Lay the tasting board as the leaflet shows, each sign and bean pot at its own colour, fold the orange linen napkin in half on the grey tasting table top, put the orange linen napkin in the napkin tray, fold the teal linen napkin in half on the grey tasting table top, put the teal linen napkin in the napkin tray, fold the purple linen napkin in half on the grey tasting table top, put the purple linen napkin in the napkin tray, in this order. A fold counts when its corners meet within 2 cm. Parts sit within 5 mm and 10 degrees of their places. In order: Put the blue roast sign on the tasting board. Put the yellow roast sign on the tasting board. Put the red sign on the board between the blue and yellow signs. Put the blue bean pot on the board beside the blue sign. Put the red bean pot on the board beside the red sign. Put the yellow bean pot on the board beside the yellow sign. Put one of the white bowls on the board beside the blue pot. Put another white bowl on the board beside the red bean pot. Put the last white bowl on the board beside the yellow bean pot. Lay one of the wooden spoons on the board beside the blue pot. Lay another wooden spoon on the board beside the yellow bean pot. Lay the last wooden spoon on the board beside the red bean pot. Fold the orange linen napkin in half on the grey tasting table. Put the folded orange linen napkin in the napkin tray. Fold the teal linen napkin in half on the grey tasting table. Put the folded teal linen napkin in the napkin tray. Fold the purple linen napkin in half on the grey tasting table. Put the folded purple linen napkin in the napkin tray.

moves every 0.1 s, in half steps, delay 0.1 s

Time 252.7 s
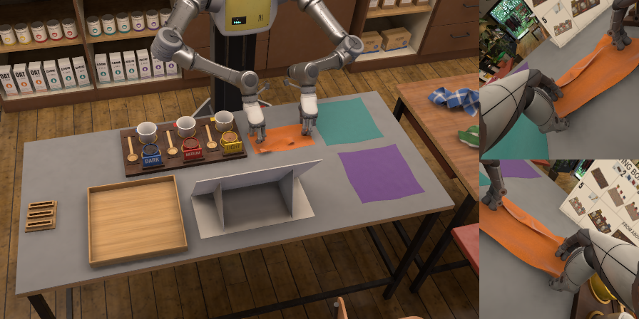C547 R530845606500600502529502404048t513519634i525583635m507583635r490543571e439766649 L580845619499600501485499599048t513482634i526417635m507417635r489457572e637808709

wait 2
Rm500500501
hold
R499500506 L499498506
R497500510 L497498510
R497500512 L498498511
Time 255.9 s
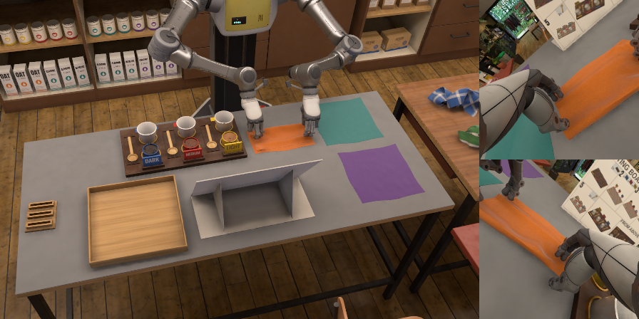C547 R529846613500600501529501404048t513519634i525583635m507583635r490543571e436767650 L581843613500600502485498599048t513482634i526417635m507417635r489457572e635806706

R499500506 L500510503
L500510503
R499500506 L500510500e500500500
L500506500
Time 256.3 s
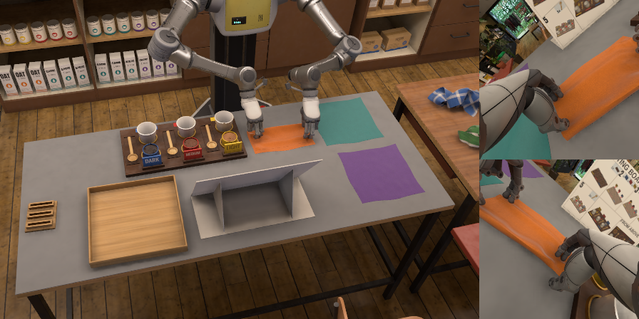C547 R528846613500600501529501404048t513519634i525583635m507583635r490543571e436767650 L581845613500600502485498599048t513482634i526417635m507417635r489457572e634808706

hold
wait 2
R501494502
R500486500m500499500
R500480497 Li500499501m500499501
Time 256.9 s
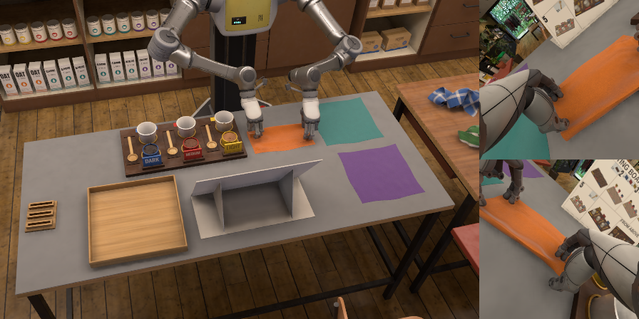C547 R528845614500600502529502404048t513519634i525583635m507583635r490543571e436766650 L581846613500600502485498599048t513482634i526418635m507417635r489457572e634807706

R502480493
R505484484m500501500
R507488475 Li500499500
R506492468e516490495
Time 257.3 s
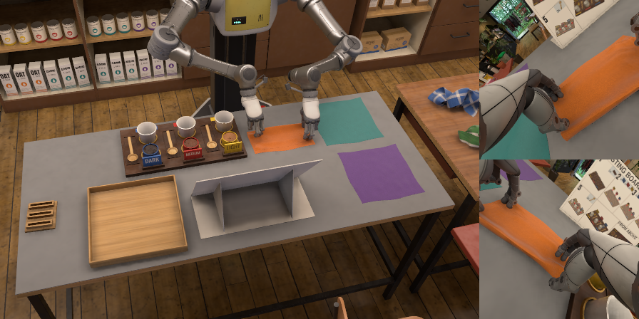C547 R529842612500600502529502404048t513519634i525583635m507582635r490543571e436764650 L581846613500600501485499599048t513482634i526417636m507417636r489457572e634807706

R507494465
R505498466 L500500503
R506502471 Lm500498500
R503506480
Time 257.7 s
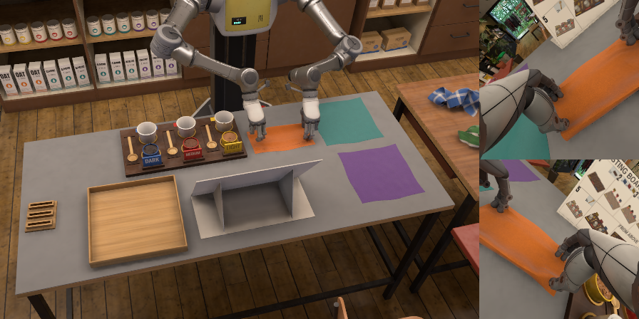C547 R530841605500600502529502404048t513519634i525583635m507583635r490543571e439763649 L581846613500600501485499599048t513482634i526417636m507418636r489457572e634807706

R503512490 Li500499499
R499514496
R500514500
R498512501
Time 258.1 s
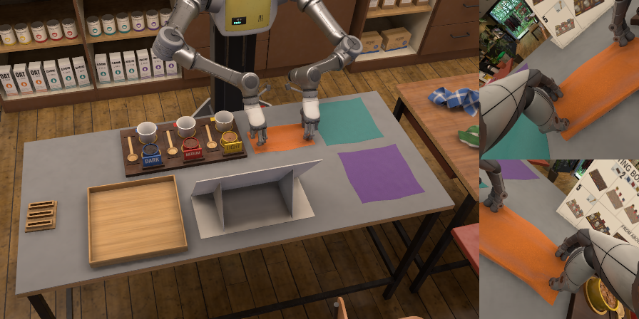C547 R531843601500600502529502404048t513519634i525583635m507583635r490543571e441765649 L581846613500600501485499599048t513482634i526417635m507417635r489457572e634807706

R498510501
Li500501501
Lm499499501
hold
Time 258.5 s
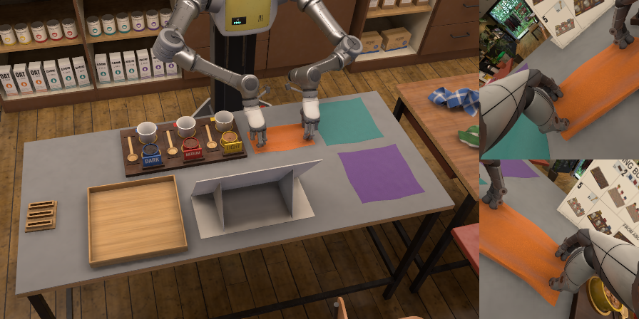C547 R531846601500600502529502404048t513519634i525583635m507583635r490543571e441767649 L581846613500600502485498599049t513482634i526417635m507417635r489457572e634807706

hold
Lm500499500
R500502500i501500500
R500502497 L502500499i500500499
R501502494m500501501 L502500493
R502502493 L503500490
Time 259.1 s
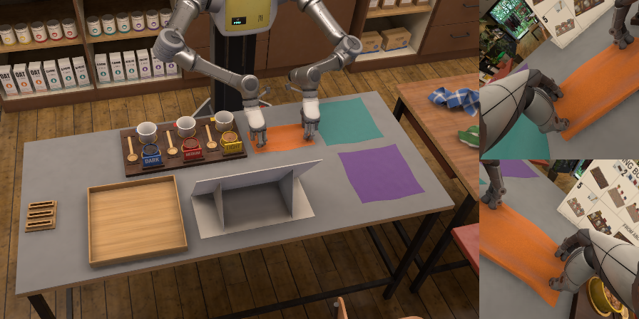C547 R531846600500600501529501404047t513519634i526582635m507582635r490543571e441767649 L581846613500600502485498599048t513482634i526418635m506417635r489457572e634807706

R502502493 L501500492
R501502492m500503501 L501498492i500500501m501499501
R501502492i500502501m500504501 L502498493m501498501
L502500496
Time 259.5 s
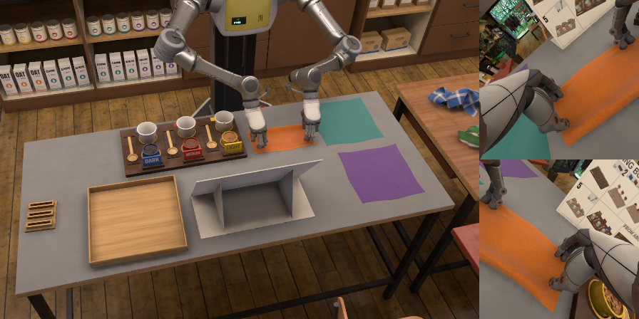C547 R531846598500600501529501404046t513519634i526582635m507581635r490543571e442767649 L582846611500600502485498599048t513482634i526418635m507417635r489457572e633807705

Rm500505501 Li500499500
Ri500504500m500504501
hold
hold
hold
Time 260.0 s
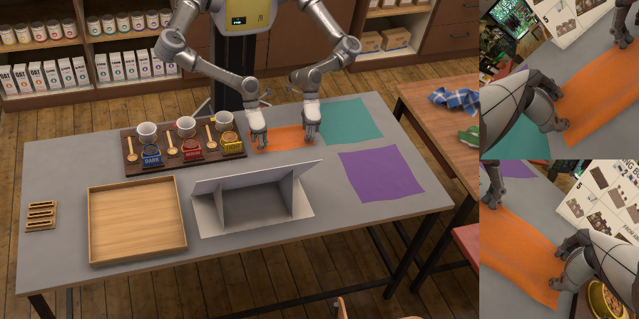C547 R531846598500600501529501404048t513519634i526583635m507583635r490543571e442767649 L582846610500600502485498599048t513482634i526418635m507417635r489457572e633807705

Lm499498500
R501500502 L500498500i500498500
R501496502 L500494500
R500490503 L500488500
R500482503i499500500 L500480503i500501500
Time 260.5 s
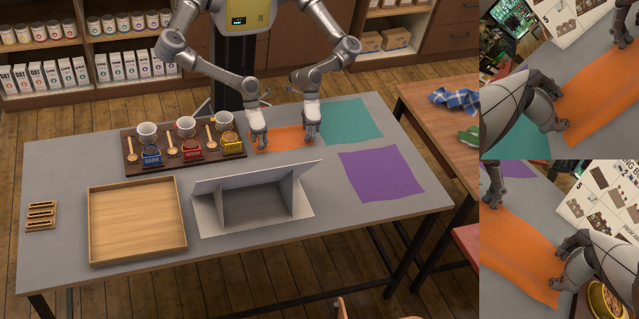C547 R532845598500600502529502404049t513519634i526585635m507584636r490543571e442767649 L582845610500600502485498599049t513482634i526416635m506416635r489457572e633807705

R500476503i500499500m500499500 L499476506i500501500m500501500
R499474506i500498500m500498500e507482500 L500476507
R497476510m500498499 L497476510
R496480518 L494478519
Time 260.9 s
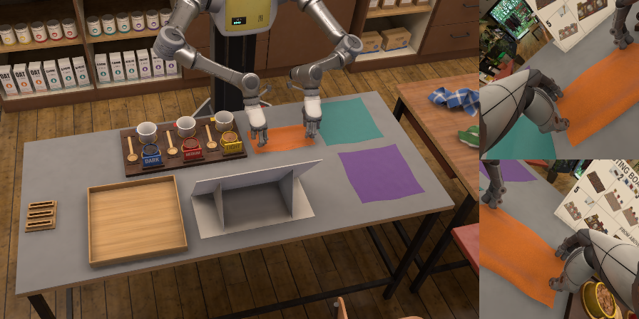C547 R531841598500600502529502404049t513519634i526583636m507584636r490543571e442764649 L582841611500600502485498599049t513482634i526417635m506416635r489457572e634805704

R495482526498500501500 L493482528497500500500
R494484532 L492486533
R495486536497500500500 L493486535
R492486536 L493486535499502498500
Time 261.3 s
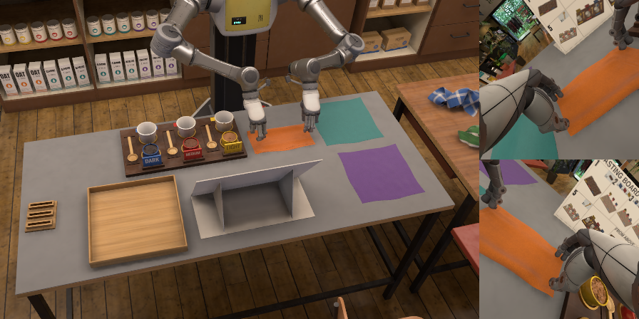C547 R530838604500600501529501404048t513519634i526583636m507583635r490543571e439761650 L580837616500600500485500599049t513482634i526417635m506417635r489457572e636805706

R492488533 L492486533
R495490526 L493490528500500500500
R497492520500500500500 L496492518
L498496511500500500500
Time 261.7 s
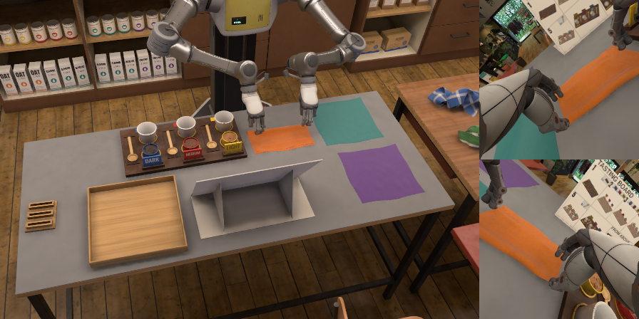C547 R529835610500600500529500404048t513519634i526583636m507583635r490543571e436761651 L579835622500600499485501599049t513482634i526417635m506417635r489457572e638805708

R499498506
hold
hold
Rt498491500i500497500m500498501
Rt498490500i501498501m501498501
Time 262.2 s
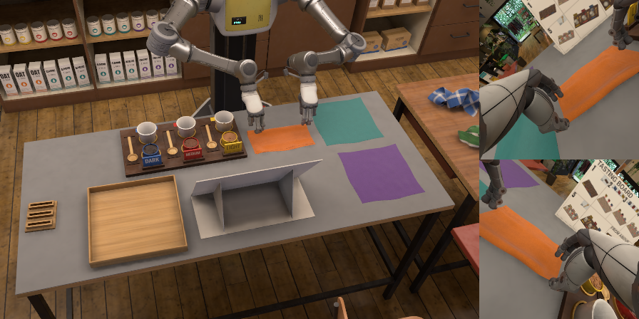C547 R529835611500600500529500404048t513518634i526583636m507583635r490543571e436760651 L579835623500600499485501599049t513482634i526417635m506417635r489457572e639805709

Rt499491500i501498501m501498501
Rt499494500i501498501m500498501
Rt499496500i501498501m500498501
Rt499497500i501498501m500498501
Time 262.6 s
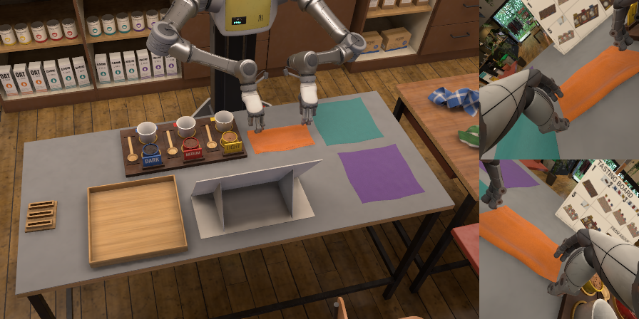C547 R529835610500600500529500404056t512508634i527580637m507581636r490543571e436760651 L579835623500600499485501599049t513482634i526417635m506417635r489457572e639805709

Rt500498500i501498501m500498501
Ri500498500m500498501
Rt500499500i499497500m500498501
Ri499496500m500497500
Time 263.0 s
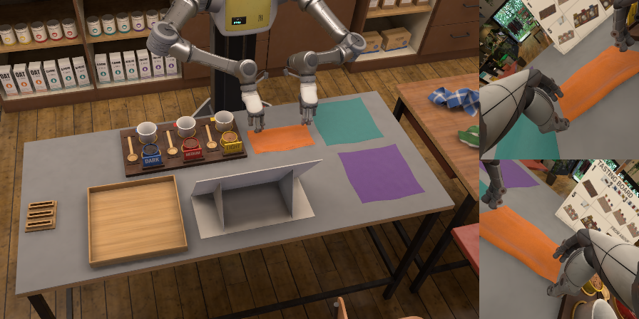C547 R529835610500600500529500404057t511505634i528577638m507578638r490543571e436760651 L579835623500600499485501599049t513482634i526417635m506417635r489457572e639805709

Rm500496500
Ri500496500m500496500
Ri499495499m500496499 Lt499508500i500503500m500503500
Ri499495499m500496499 Lt498510500i501502501m501502501
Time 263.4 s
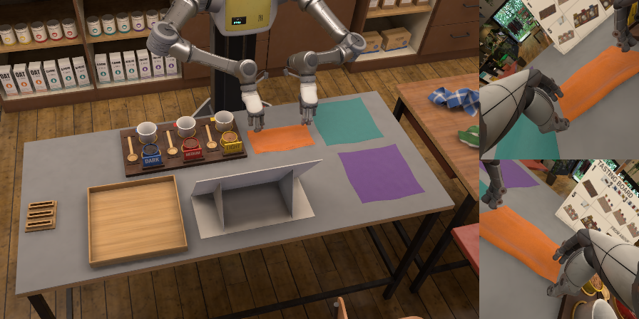C547 R529835610500600500529500404052t511504634i527572638m507574638r490543571e436760651 L579835623500600499485501599049t513482634i526417635m506417635r489457572e639805709

Ri499495499m500496499 Lt498509500i501502501m501502501
Rm500497500 Lt499506500i501502501m501502501
Ri500496500m499497500 Lt499505500i501502501m500502501
Ri500496499m499496499 Li501502501m500502501
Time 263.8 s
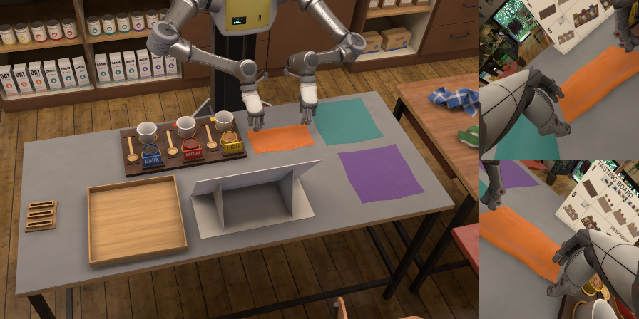C547 R529835610500600500529500404047t511504634i526567637m507569637r490543571e436760651 L579835623500600499485501599057t511493634i527420637m507420637r489457572e639805709

Ri499496499m500496499 Li501502501m500502501
Ri499497499m500496499 Lm500502501
Rm500496499 Li500503500m500502501
Rt500499500 Li499504500m500503500
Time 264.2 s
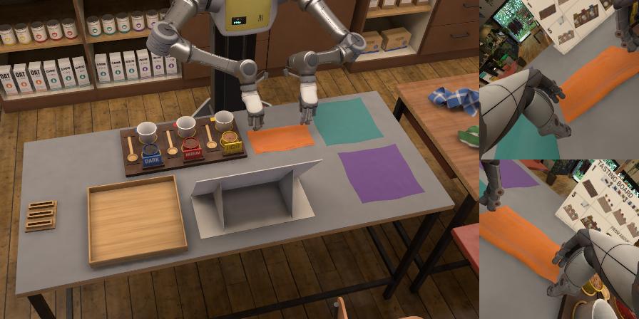C547 R529835610500600500529500404042t511504634i525562636m507564636r490543571e436760651 L579835623500600499485501599057t511495634i528422638m507422638r489457572e639805709

Li499504500m500504500
Li499504500m500504500
Li499505499m500504499
R498500501 L500500500i499505499m500504499
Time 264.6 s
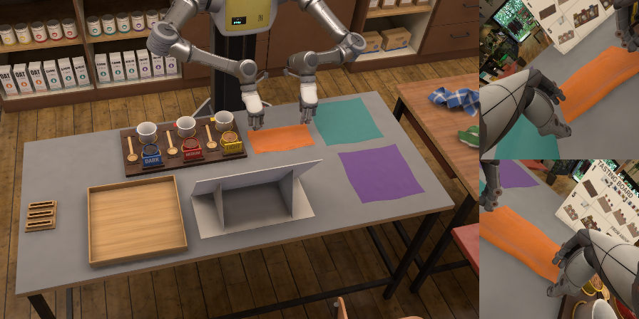C547 R529835610500600500529500404042t511504634i525562635m507562636r490543571e436760651 L579835623500600499485501599053t511495634i527427638m507426638r489457572e639805709

R500504497498500501500 L500506497i499505499m500504499
R502512493497500500500e510506497 L501512494498500501500i499504499m500504499e497504500
R504520489 L502520489497500500500i500504499m500504499e497506500
R504524485496500498500 L504524485497498500500i500503500e494508499
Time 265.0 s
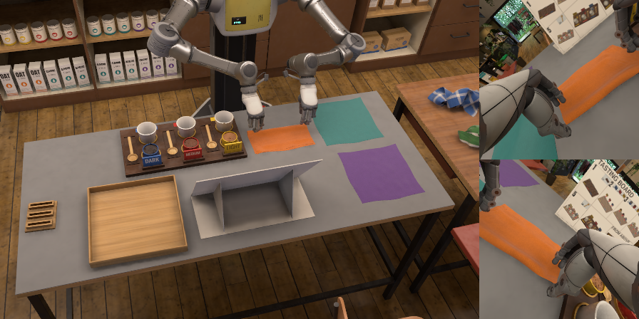C547 R529837609500600499529499404042t511504634i525562635m507562636r490543571e436761650 L579837622500600498485501599046t511496634i525434636m507432637r489457572e638806709

R502526486 L502526486497498500500t500501500i500503500m499503500
R500524490497500500500 L502524489i499503499m499503499
R501520494 L501520494497500500500m500504499
R502514499 L500514500m500503499
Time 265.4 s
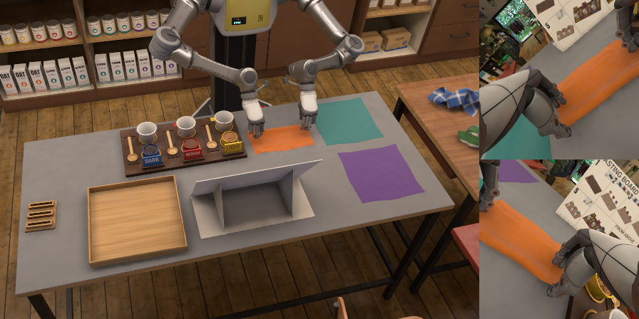C547 R529843606500600497529497404042t511504634i525562635m507562635r490543571e438765650 L580843618500600497484503599043t511496634i525438636m506436636r489457572e637808709

R501510502 L500510503
R500510503 L500510503
R500510503 L500510503
R498508501 L500508503
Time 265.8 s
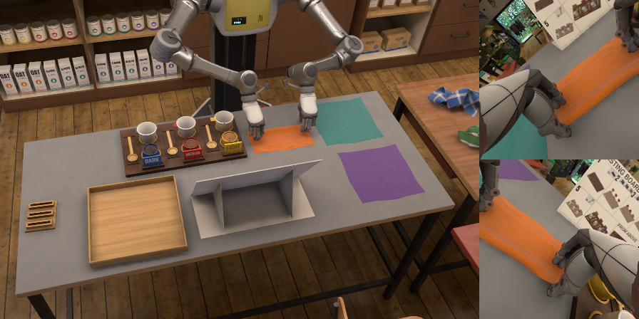C547 R530846606500600497529497404042t511504634i525562635m507562635r490543571e438767650 L580845618501600497485503599042t511496634i525438635m506438635r489457572e637809709

R500504503
Lt500501500
Rt500501500
Rt500502501 Lt500501500
Rt501509500
Rt502512500 Lt500499500
Rt502511500
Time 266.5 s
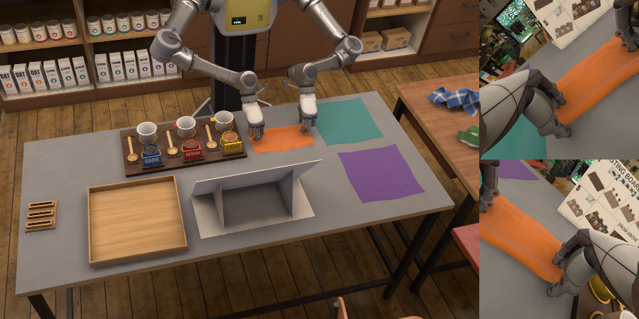C547 R530846606501600497529497404041t511504634i525561635m507562635r490543571e438768650 L580846618500600497485503599042t511496634i525438635m506438635r489457572e636810709

hold
L500502500t500498500
hold
Lt500497501
Lt501496501
hold
Lt500499500
Lt500501500
Lt500502500
Lt500503499
L500502503t501494500
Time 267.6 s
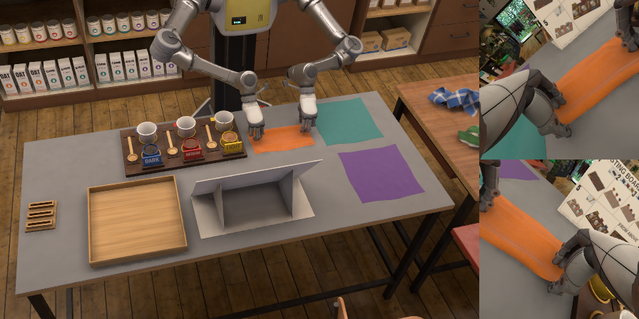C547 R530846606500600497529497404036t512509634i525561635m507562635r490543571e438768650 L580846618500600497485503599042t511497635i525438635m506439635r489457572e636810709

Lt502489500
Lt501491501
Lt501491501
Lt501491500
Lt502490500
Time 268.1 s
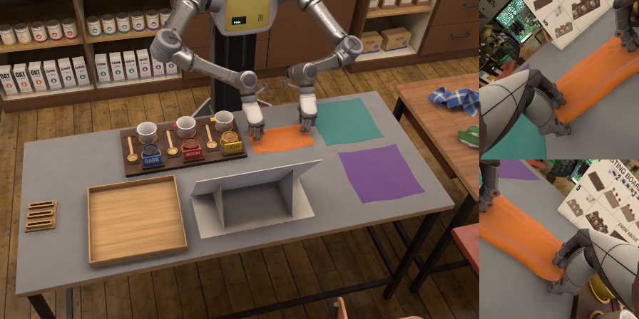C547 R530846606500600497529497404036t512509634i525561635m507562635r490543571e438768650 L579846619500600497485503599036t512491635i525438635m506439635r489457572e636810709

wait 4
R500504500 L502502499500500500500
R500504500500500500500 L502502499501500502500
hold
R500504500500500500500 L500502500500500500500t501494500
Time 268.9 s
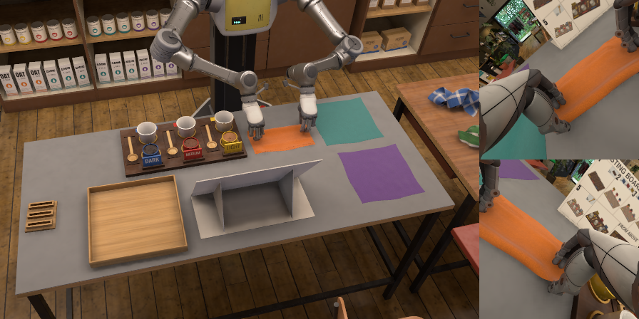C547 R530846606500600497529497404035t512510634i525561635m507561635r490543571e438768650 L579846618500600498485502599032t512487635i525438635m506439635r489457572e636810709

Lt501493500
Lt501493500
L501502502t501493500
Rt502514500 Lt501493500
Rt503519500 Lt501493500
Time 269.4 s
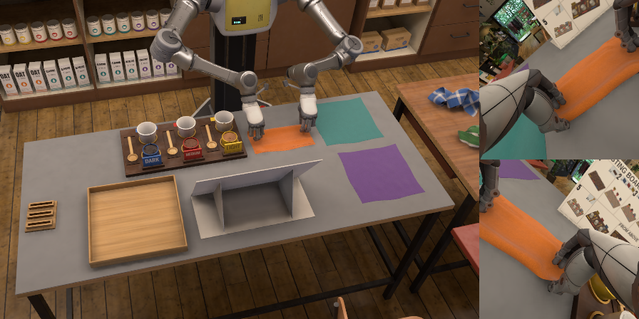C547 R530846606500600498529498404034t512511634i525561635m507561635r490543571e439768650 L579846618500600498485502599029t513484635i525438635m506439635r489457572e636810709

hold
Lt501493499
R500504500 Lt501493499
Lt501493499
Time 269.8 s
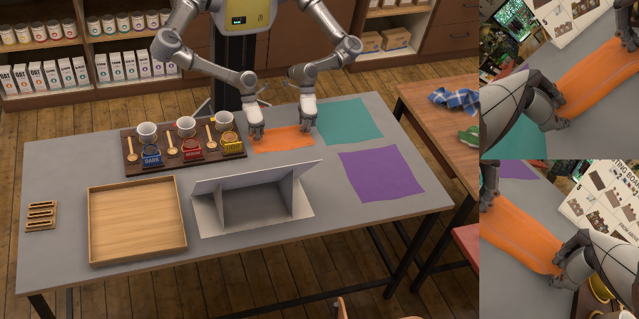C547 R530846606500600498529498404025t513520635i525561635m507562635r490543571e439767650 L579846619500600498485502599026t513481635i525438635m506439635r489457572e636810709

Lt501494500
Lt501494499
Lt501494499
Lt501493499
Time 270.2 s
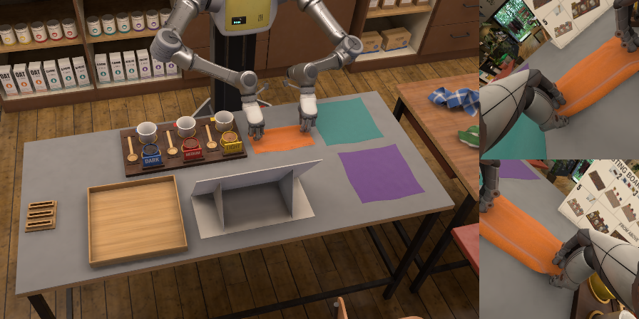C547 R530846606500600498529498404023t514522635i525561635m507562635r490543571e439767650 L579846619500600498485502599020t514475634i525438635m506439635r489457572e636810709

hold
Lt501496500
hold
hold
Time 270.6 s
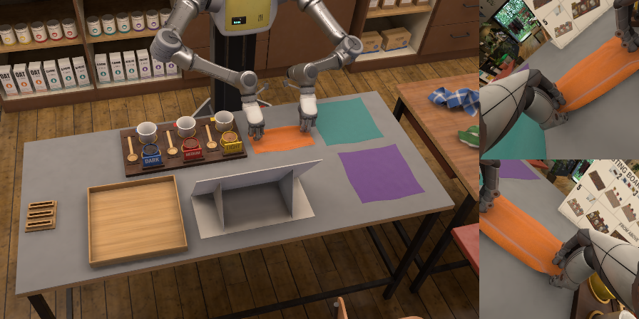C547 R530846606500600498529498404023t514522635i525561635m507562635r490543571e438767650 L579846618500600498485502599014t515469634i525439635m506439635r489457572e636810709

Lt501496500
hold
Lt500497500
Lt500499501
Lt500501501
Lt499503501
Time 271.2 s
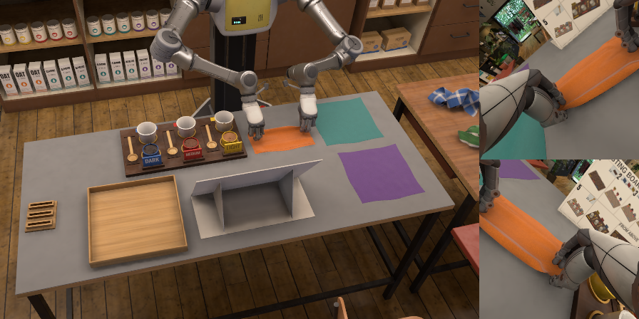C547 R530846606500600498529498404023t514522635i525561635m507562635r490543571e438767650 L579846618500600498485502599011t516466634i525438635m506439635r489457572e636810709

Lt499506500
Lt499508500
Lt498510500
Lt498509500
Lt499505501
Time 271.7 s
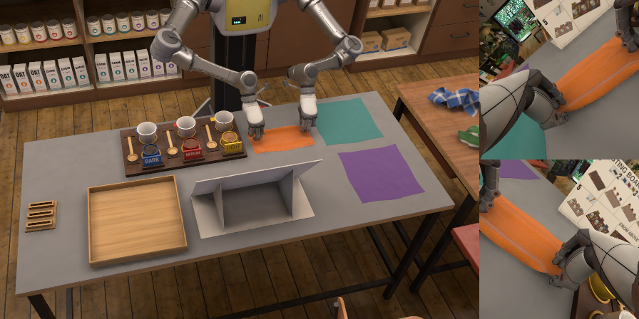C547 R530846606500600498529498404023t514522635i525561635m507562635r490543571e438767650 L579846618500600498485502599018t515473634i525438635m506439635r489457572e636810709

Lt501496500
Lt502489500
hold
Lt502489499
Lt502490499
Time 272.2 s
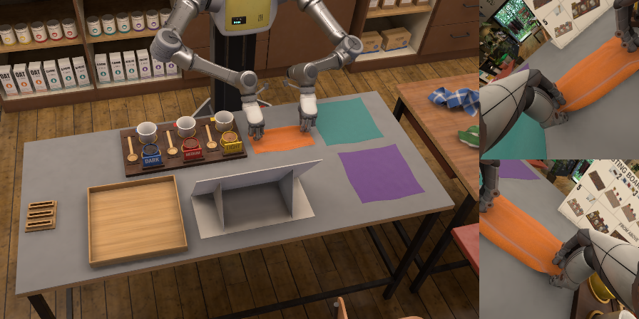C547 R530846606500600498529498404022t514523635i525561635m507562635r490543571e438767650 L579846619500600498485502599014t515468635i525438635m506439635r489457572e636810709

Lt501493499
Lt500499500
Lt499508500
Lt498515500
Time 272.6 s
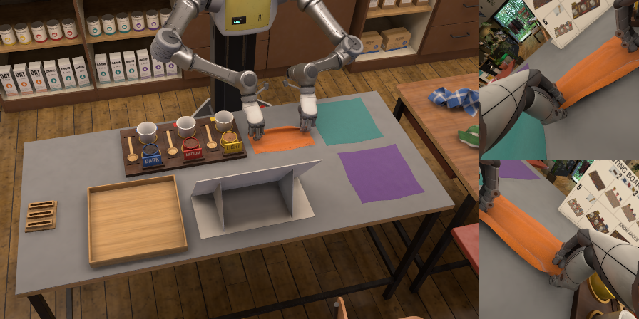C547 R530846606500600498529498404023t514523635i525561635m507562635r490543571e438767650 L579846618500600498485502599008t516462634i525438635m506439635r489457572e636810709

R500504500500500500500 Lt497518500
R500504500501500502500 L501500502503500500500t497518500
Lt498509501
Lt501496501
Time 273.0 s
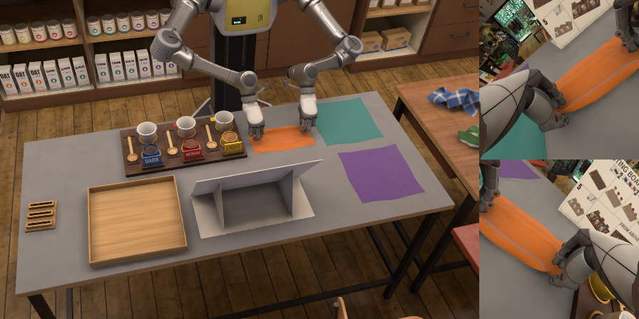C547 R530846606500600499529499404021t514524635i525561635m507561635r490543571e439767650 L580846618500600499485501599024t514480634i525438635m506439635r489457572e636809709

R498502501 Lt502487500
Rt501505499 Lt503481499
Rt501507499 L500502500t503484498
hold
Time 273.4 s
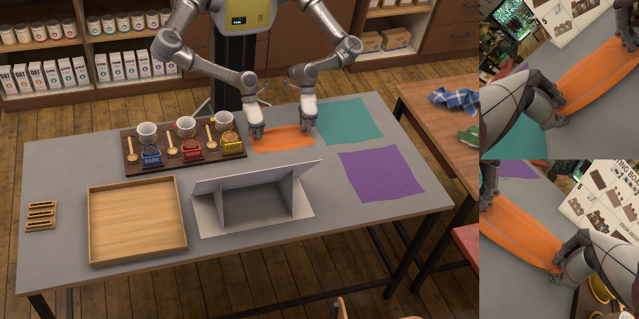C547 R530846606500600499529499404018t515527635i525561635m507561635r490543571e439767650 L580846619500600499485501599022t514476635i525438635m506439635r489457572e636809709

Rt501510501
Rt502510500
Rt502510500
Rt502513499
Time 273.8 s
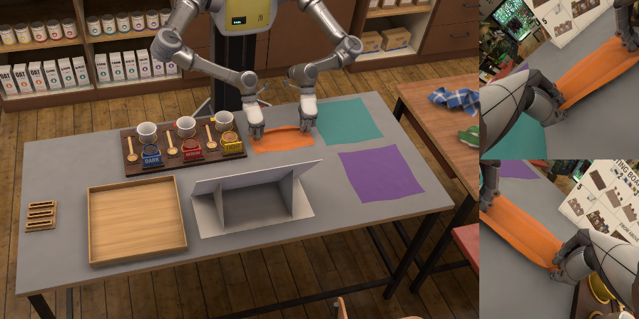C547 R530846606500600499529499404013t515532635i525561635m507562635r490543571e439767650 L580846618500600499485501599009t516464633i525439635m506439635r489457572e636809709

Rt502514498
Rt504519495
Rt503516495
Rt502511496
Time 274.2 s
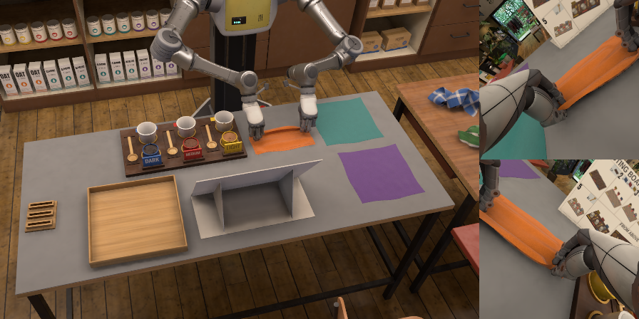C547 R530846606500600499529499404004t517542635i525562636m507562636r490543571e439767650 L580846618500600499485501599009t516464633i525439635m506439635r489457572e636809709

Rt500502499
Rt499495501
Rt499494501
hold
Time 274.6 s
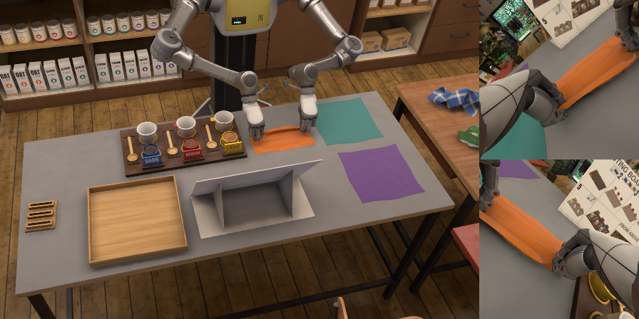C547 R530846606500600499529499404000t518548633i525562636m507562635r490543571e439767650 L580846618500600499485501599008t516464633i525439635m506439635r489457572e636809709

hold
Lt501496500
Lt501491501
Lt501494501
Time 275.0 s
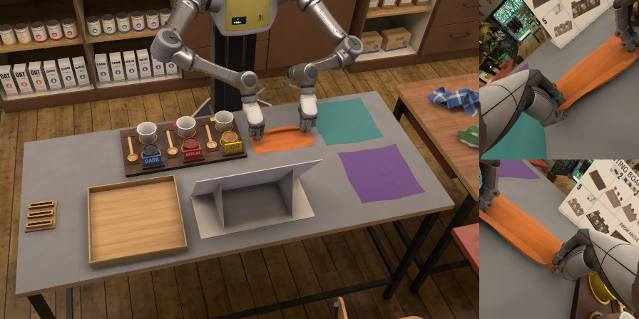C547 R530846606500600499529499404001t517544634i525562635m507561635r490543571e439767650 L580846618500600499485501599008t516463633i525439635m506439635r489457572e636809709

hold
Lt501494498
Lt501492498i500501500
Lt502491497
Lt502491497
Lt501494498
Lt500499500
hold
Lt500499500
hold
Lt500497500i501502500m500501500
R500496503 L500500503t501494500i501505500m500505500
